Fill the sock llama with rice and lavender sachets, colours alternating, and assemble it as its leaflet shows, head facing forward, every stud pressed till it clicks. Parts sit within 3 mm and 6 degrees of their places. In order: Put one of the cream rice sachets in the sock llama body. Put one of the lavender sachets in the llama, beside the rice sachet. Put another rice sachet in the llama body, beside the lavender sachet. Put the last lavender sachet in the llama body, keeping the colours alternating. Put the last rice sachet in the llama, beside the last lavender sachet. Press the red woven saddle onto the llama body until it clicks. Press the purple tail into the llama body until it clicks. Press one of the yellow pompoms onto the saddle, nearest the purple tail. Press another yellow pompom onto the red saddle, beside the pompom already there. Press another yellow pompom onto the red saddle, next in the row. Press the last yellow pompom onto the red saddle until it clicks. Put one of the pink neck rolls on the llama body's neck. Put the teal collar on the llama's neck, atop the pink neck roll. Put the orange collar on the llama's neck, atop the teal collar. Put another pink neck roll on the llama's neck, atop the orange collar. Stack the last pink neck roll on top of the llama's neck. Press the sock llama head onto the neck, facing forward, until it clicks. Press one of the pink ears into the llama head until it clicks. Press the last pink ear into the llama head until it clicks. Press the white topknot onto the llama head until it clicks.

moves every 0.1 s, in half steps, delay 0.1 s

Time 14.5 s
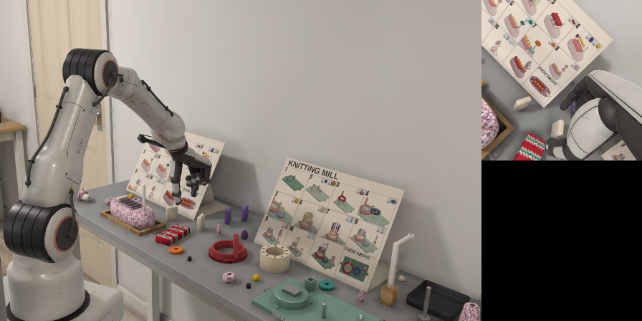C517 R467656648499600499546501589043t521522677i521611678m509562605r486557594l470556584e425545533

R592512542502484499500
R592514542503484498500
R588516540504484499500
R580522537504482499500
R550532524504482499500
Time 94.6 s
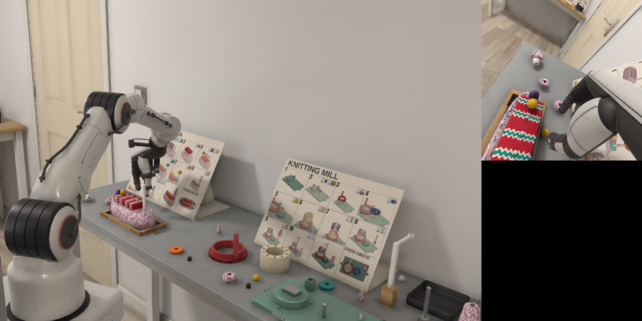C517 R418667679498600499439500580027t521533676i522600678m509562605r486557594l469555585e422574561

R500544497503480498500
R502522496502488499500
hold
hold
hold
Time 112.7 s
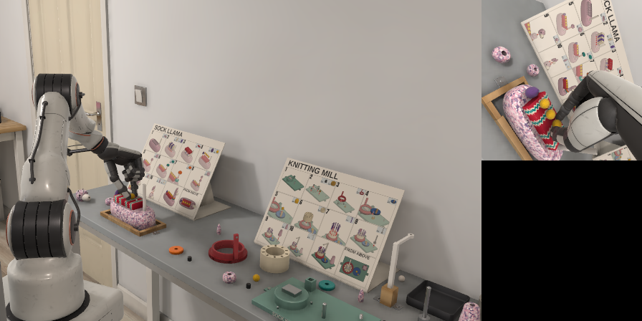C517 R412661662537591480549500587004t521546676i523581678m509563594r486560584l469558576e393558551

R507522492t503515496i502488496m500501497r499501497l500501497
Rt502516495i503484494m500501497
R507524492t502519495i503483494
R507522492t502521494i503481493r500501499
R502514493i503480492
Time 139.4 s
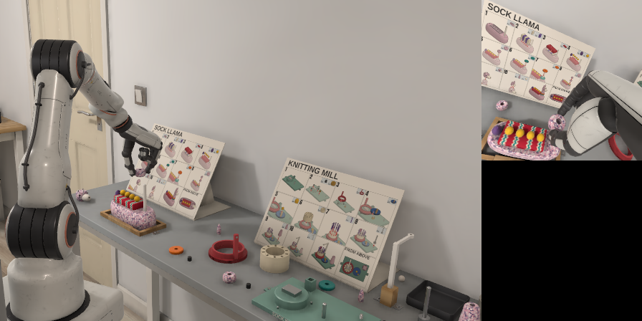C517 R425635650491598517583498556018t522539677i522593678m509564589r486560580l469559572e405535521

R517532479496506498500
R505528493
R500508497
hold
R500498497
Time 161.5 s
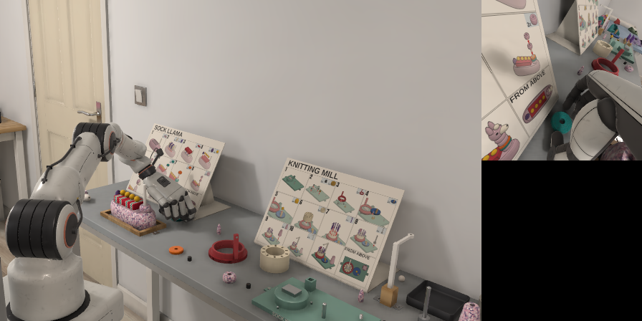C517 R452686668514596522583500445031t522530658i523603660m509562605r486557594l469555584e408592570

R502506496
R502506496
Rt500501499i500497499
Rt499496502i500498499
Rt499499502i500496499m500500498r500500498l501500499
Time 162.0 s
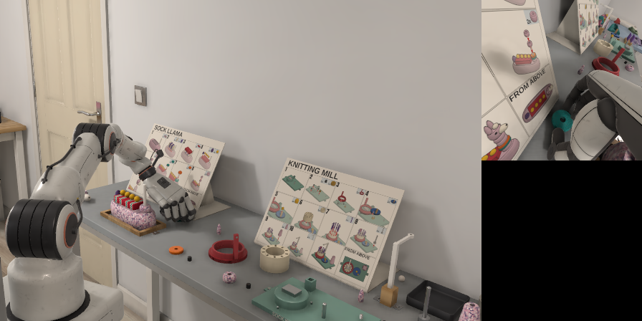C517 R452687668514596522583500444024t524534655i524598657m509562605r486557594l469555584e408593570

Rt500502501i501495498m500499495r500500496l501501496
Rt500503500r500500496
R500498497t501505497i501495499m500500495r500500496l501501496
R500480497500492500500t500504498m500500495r500500496l501501497
R502456499500482500500i500496500r500500496l500501497
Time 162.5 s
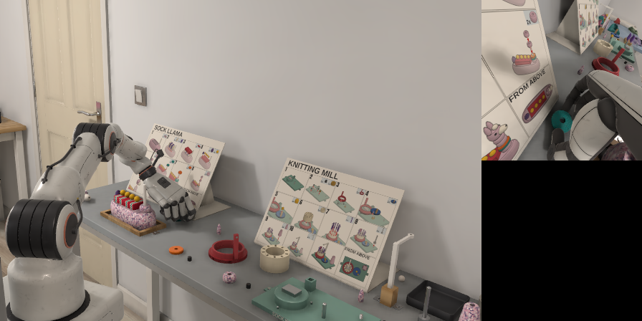C517 R452686668514597522584500446022t523535655i524596656m509562598r486557588l470557579e408591570

R500426500500474500500m500500496r500501496l500501497
R500408500500470500500m500501497r499501497
R497398500503470500500r499502498
R496396498503468500500m500501500
R487396490500468500500
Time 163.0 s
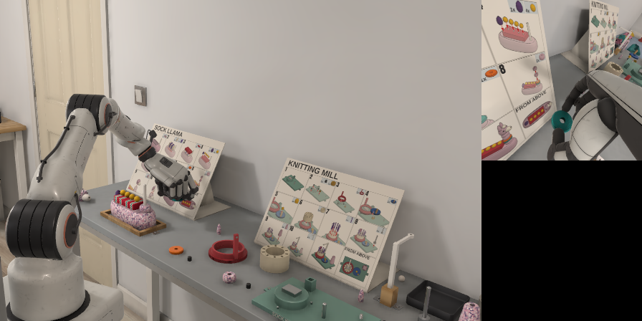C517 R451662668507596527596501472023t523535655i524596657m509562594r486559584l470558576e408567559

R477400480500466500500
R461414467500468500500
R450426456498468501500
R441438447498470501500
R440446443498472501500
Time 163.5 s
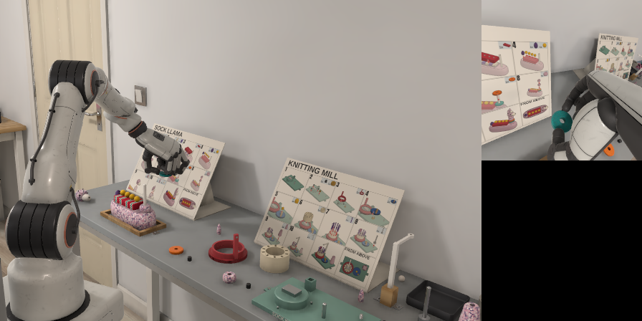C517 R439640659499596527600500503023t523535655i524596657m509563594r486559584l470558576e405546539

R441462445498470501500
R451480454498468501500
R464514467498466501500
R476542476500468503500
R490552485500474503500
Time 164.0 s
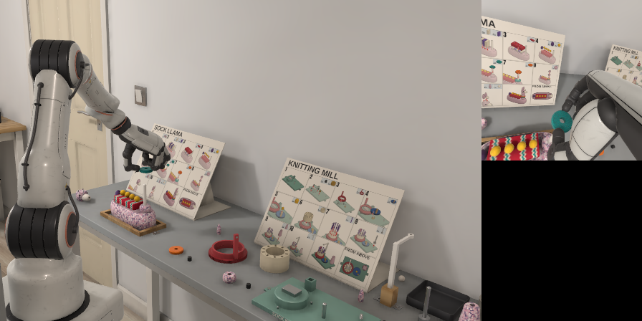C517 R426640648491596525594500533023t523535655i524596657m509563594r486559584l470558576e404536523

R501540494500482503500
R503522498500490503500
hold
Rt501504499
Rt501503499i500497499m500500499l500500499
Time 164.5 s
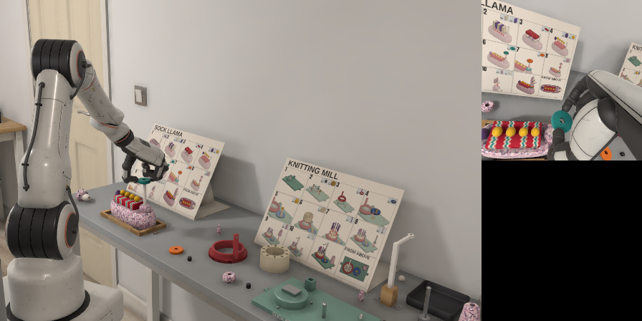C517 R426646648488596524591501542023t523535655i524596657m509563594r486559584l470558576e405537523

R502500499t501502499i500498499m500499500l501500500
R502500499500500497500m500500501r500500501
R502502499501500494500l501500501
R502506499m500500502
R502512499
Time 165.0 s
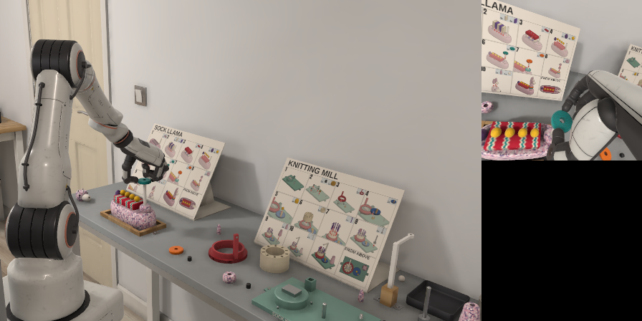C517 R426647648490597524591499541023t524534655i524596657m509563595r486559585l470558577e404537524

R500518497
R500522497
R500530497
R500538497
R500542497
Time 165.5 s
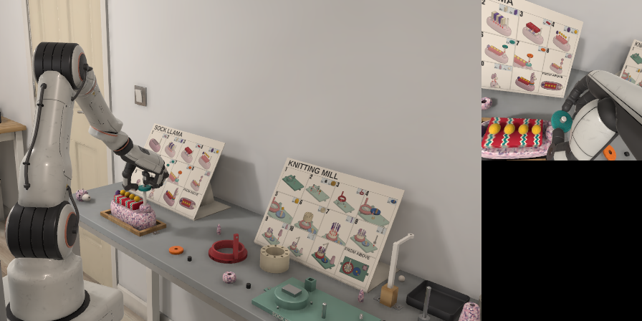C517 R426655648490597524591499541023t524534655i524596657m509562596r486559585l470558577e404539528

R502544496
R502540499
R502534496
R500524497
R500514497
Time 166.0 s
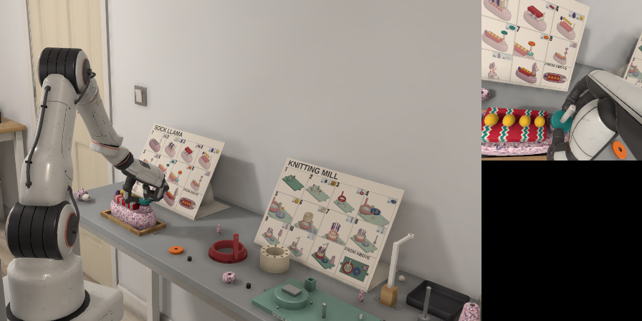C517 R426665648490597524591499541023t524534655i524596657m509562596r486559585l470558577e404542533

R500506497
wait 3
Rt500501500i500499500
Rt500501500i500499500
Rt500499500i500501500
Rt500498500i500502500
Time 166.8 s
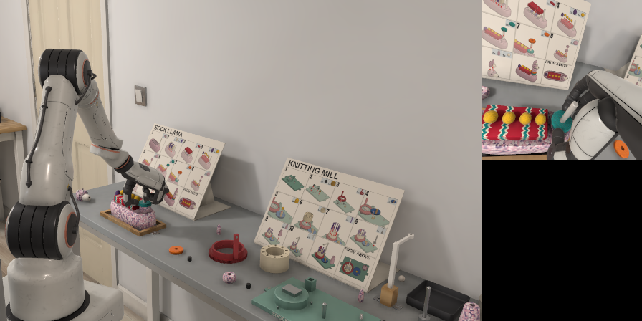C517 R426666648490597524591499541025t524533655i524597657m509562596r486559585l470558577e404542534

Rt500497500i500503500
Rt500497501i500503500
Rt498496504i498506504m500500504r500500503l500499502
Rm500500506r500498504l500500504
Rt499499503i499503503m500500507r500497505
Rm500500505r500498504l500500502
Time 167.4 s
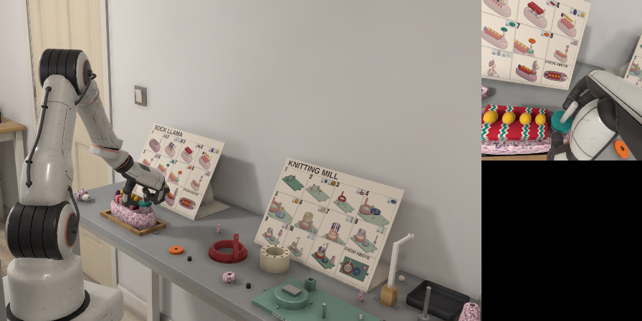C517 R426666648490597524591499541033t522528659i522604661m509562602r486557589l469557580e404542534

Rr500500503l500500502
Rr500500503
Rm500500501r500501502l500500502
Rr500501502l501499501
Rl501499501
R503484498t500501499i500499499l501499501
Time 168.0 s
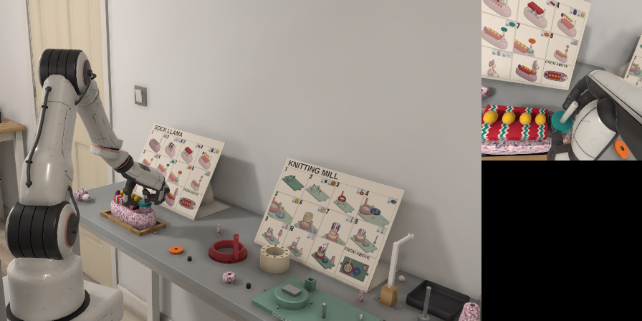C517 R426666648490597524591499541032t523529659i522604661m509562605r486557593l470557583e404542534

R502458496
R514454479500504500500l500499501
R536478449497510500500
R553506428497514500500
R556522420497516500500
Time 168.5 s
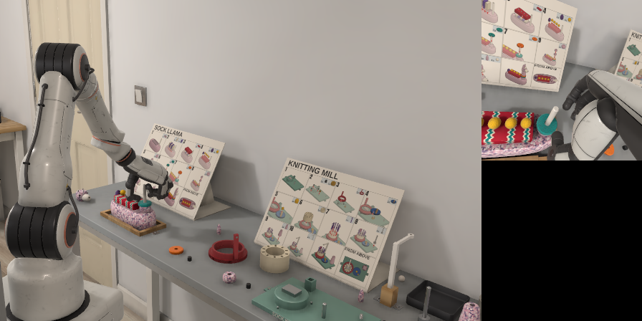C517 R433660639492597524594499535031t523530658i522603660m509562605r486557594l469555584e406538526

R557530417497516500500
R558532419497516500500
R558534421499516498500
R558542421500512500500
R556546425503510500500
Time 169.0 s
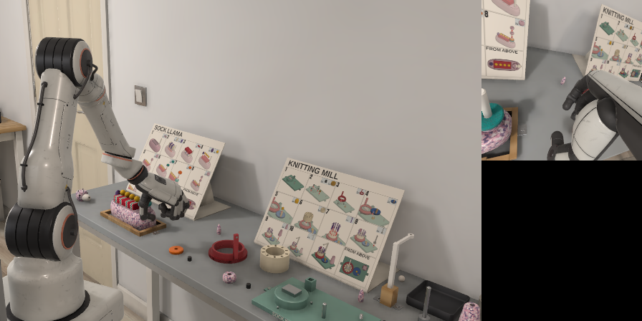C517 R449670618495597524597500522031t523530658i522603660m509562605r486557594l469555584e410535520

R556548428503508500500
R544548440502510499500
R524542466502512499500
R509532485
R503516495499504498500
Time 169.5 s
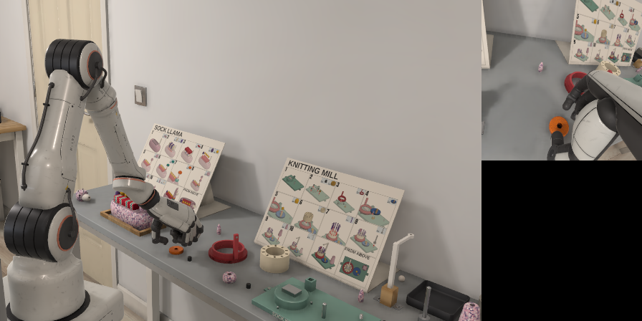C517 R459682605496596526599500515031t523530658i522603660m509562605r486557594l469555584e414537523

hold
hold
hold
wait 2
R500500500
hold
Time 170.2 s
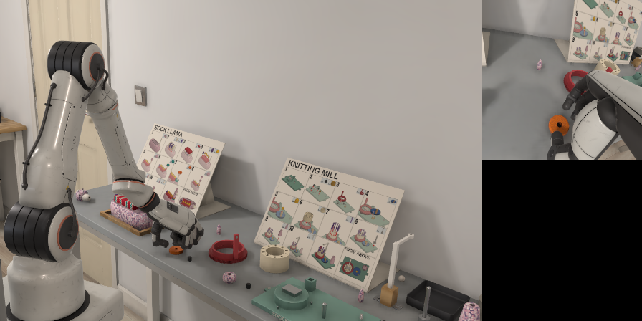C517 R459683605497597526599500514031t523530658i522603660m509562605r486557594l469555584e414537524

hold
hold
R498508497
R498518497
R499520498
R500514500
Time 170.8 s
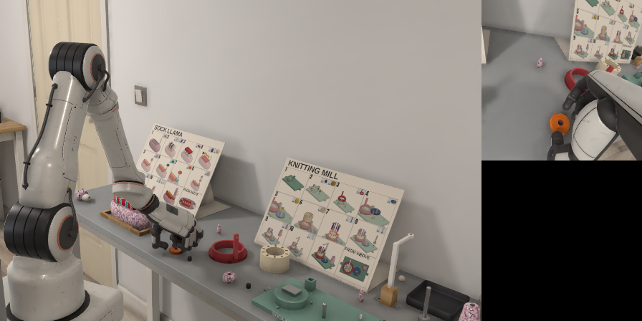C517 R458686605497597526599500514031t523530658i522603660m509562605r486557594l469555584e415539526

hold
Rt500499501
hold
hold
R500508497t501505497i501496497
R500510497
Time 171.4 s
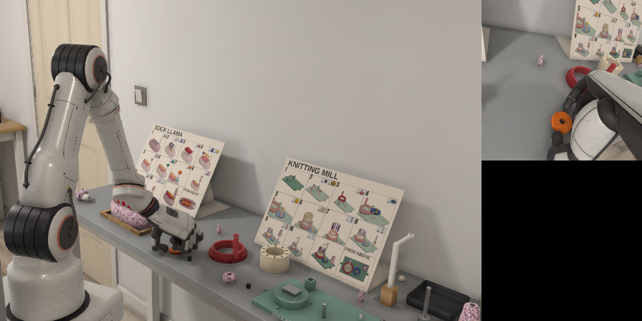C517 R458687606496597526599500514030t523530657i523602659m509562605r486557594l469555584e415539527

R500510497i501496497
Ri501497499
Ri501495500
Rt499498501
Rt500503500i499500500
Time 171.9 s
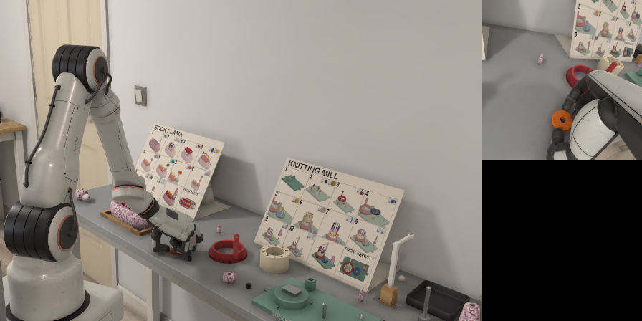C517 R458688605497597526599500514024t524534655i524596656m509562605r486557594l469555584e415540528

Rt500506499i500499499m500500497r500500497l501501498
R500498497t500508498i500497498m500499495r500500496l501501496
R500478497r500500496
R498452501t500505499i501495499m500500495r500500496l501501496
R488430514500498500500m500500495r500500496l501501497
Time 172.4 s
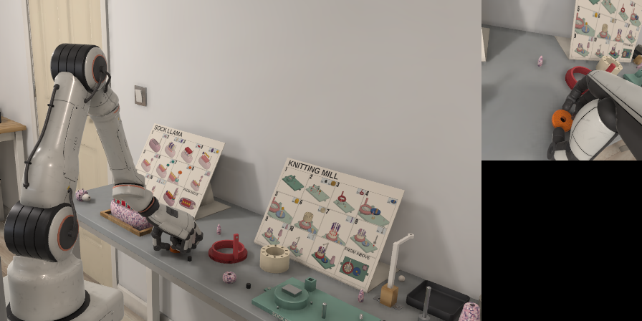C517 R458683606497596526599500513021t524537654i524597656m509561600r486557589l470557580e414537524

R478422530501496502500r500500496l501501497
R466422544503494500500t501506499m500500496r500501496l500501497
R461428554503492500500m500500496r500501496l500501497
R457432559501490502500
R456434560501492502500m500501496r499501496l500501497
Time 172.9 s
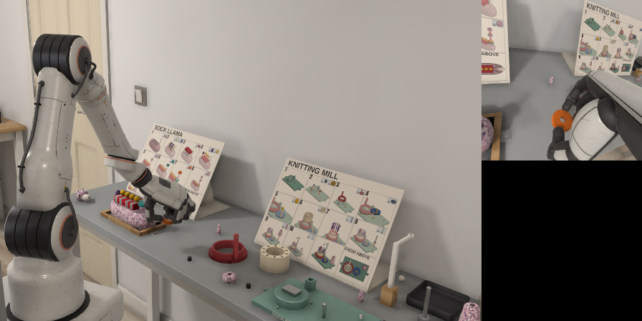C517 R449663618495596528598499519021t524537655i524597656m509562593r486558583l470558575e409533515

R455434559
R454434562
R454438562498502501500t500505498m500502498r500502499l500500499
R453440563
R453440563498502501500
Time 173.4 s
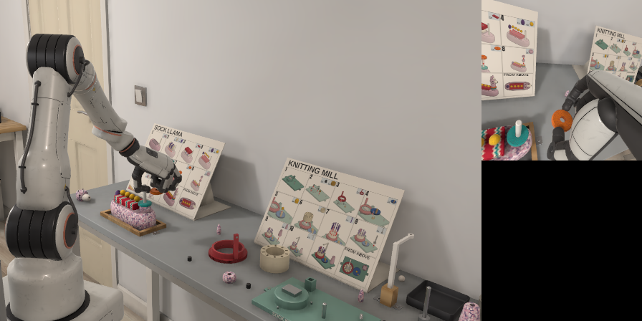C517 R436646635495596527598500519022t524537655i524597656m509564589r486560580l469559573e405534518

R454446562498504501500r499502499
R460480552500504500500
R467514542500502500500
R483536524
R497538505
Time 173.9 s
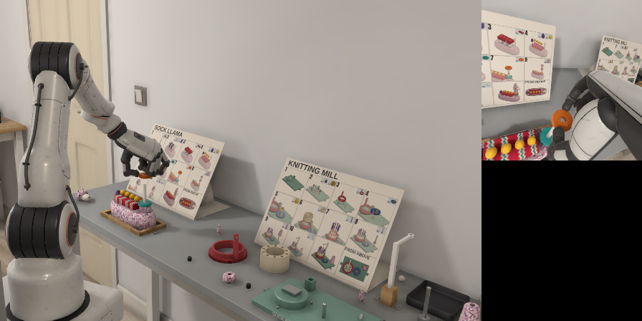C517 R426643648496597525599500516023t524537655i524597656m509564589r485561579l469559572e402539528

R502524496
hold
hold
Rt500504499i500496499
Rt500502499i500498499m500499503r500499502l501499502
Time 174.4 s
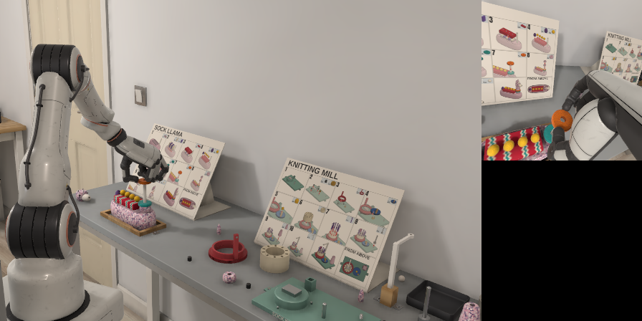C517 R426646648496596526599500516023t524537655i524597656m509564589r485561579l469559572e402540529

Rm500498505r500498503l501499503
R503498498m500498505r500498504l501499504
Rm500499504r500499503l501499503
R502498496
hold
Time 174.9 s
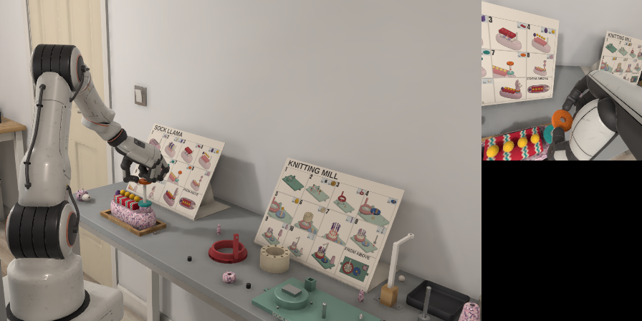C517 R427647648496596526599500516022t524536654i524598656m509562595r486559584l469557577e402540529

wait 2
R499498498499500498500
R499502498
R499506498
R500512497
R500518497
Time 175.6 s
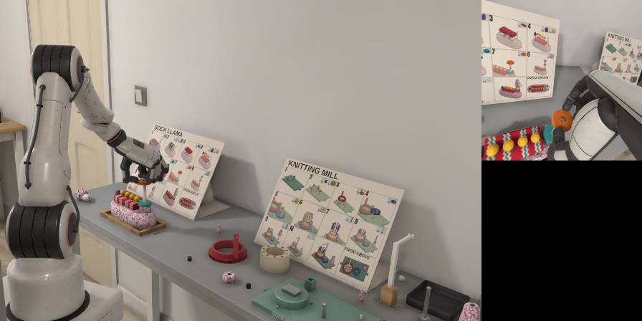C517 R426648648496597525599499517022t524536654i524598656m509562595r486559585l469557577e402540530

R500526497
R502536496m500500501r500500501
R502544496t500504499i500496499m500501500r500500501
R502546496m500500498r500500499l501500499
R500540497500500500500i501495499m500501497r500501497l500501498
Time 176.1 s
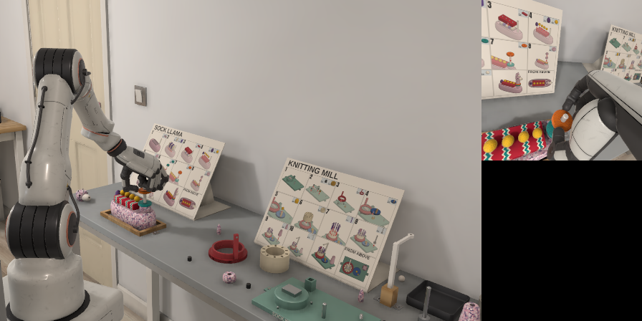C517 R426658648496597525599499517022t524536654i524597656m509563596r486559585l469557577e401543535

R500530497i500496499m500500496l500501497
R500518497t500503500i500498499m500500499l500501499
R502508496m500500501r500500501l501500501
Rm500500503r500499502l501499502
Rr500499502l501499502
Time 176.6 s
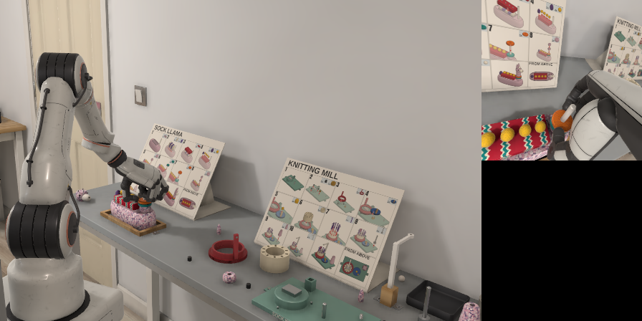C517 R426664648496597525599499517022t524536655i524597656m509563593r486560583l469558575e401545537

hold
Rt500502500
Rt500501500i500499500
Rt500499500i500501500m500500499r500500499l500500499
Rt500499500i500502500
Rt500498500i500502500
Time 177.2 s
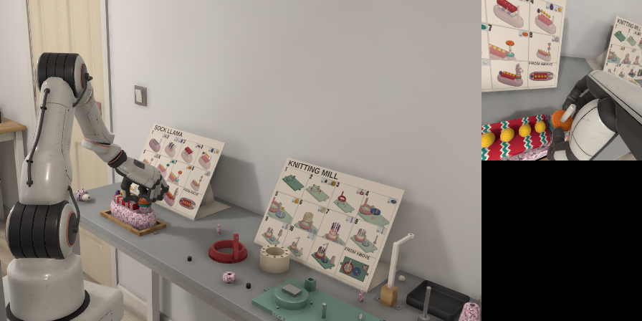C517 R426664648496597525599499517024t524535655i524598656m509563594r486559584l469557576e401545537

Rt500497500i500503500
Rt496494505i498504505m500500502r500500502l500500502
Rt498495504i499504504m500499506r500500504l501499505
Ri499502503m500499508r500500505l501499506
Rm500499508r500501504l501499505
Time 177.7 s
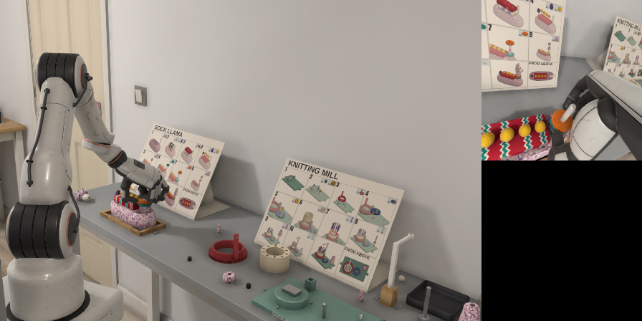C517 R426664648496597525599499517032t522529659i522603660m509562600r486559588l469556580e401545537

Rr500500503
Rm500500503r500500503l500500502
Rl500500502
Rr500499502
hold
R500494497r500499501
R501480494r500499501
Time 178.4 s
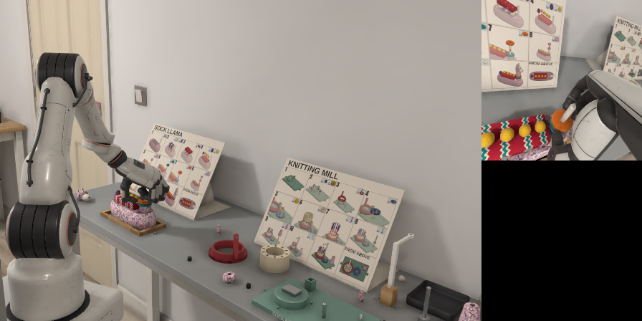C517 R426664648496597525599499517032t522529659i522604660m509562605r486558593l469556585e401545537

R504462492
R502446493
R502438496500498500500
R500448503
R501462504
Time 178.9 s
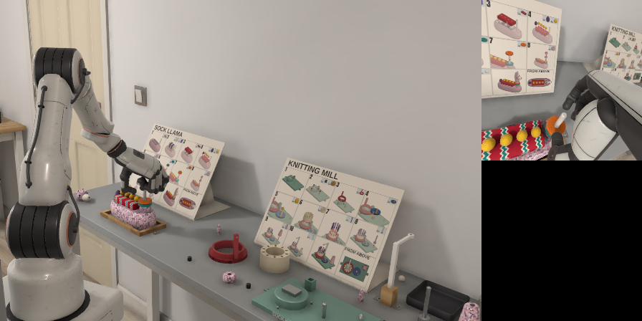C517 R426652647496597525598499517032t522529659i522604660m509562605r486557594l469556585e402541531

R500480503500502500500
hold
hold
hold
Ri500500501
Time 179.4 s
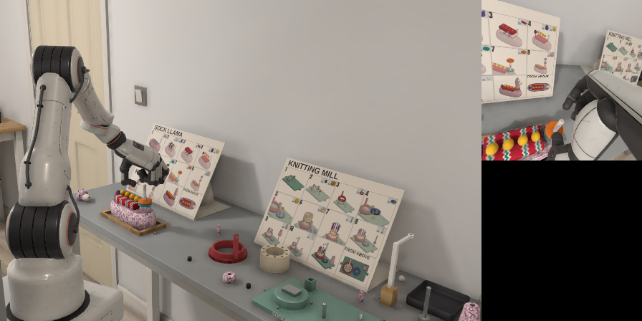C517 R426649648497597525599499516032t522529659i522604661m509562605r486557594l469556585e402540531

Rt501497505i499505507
Rt502484514i498519515
Rt503470517i499534515
Rt499464511i500535508
Rt499474503i502520501
Rt499485499i501509499
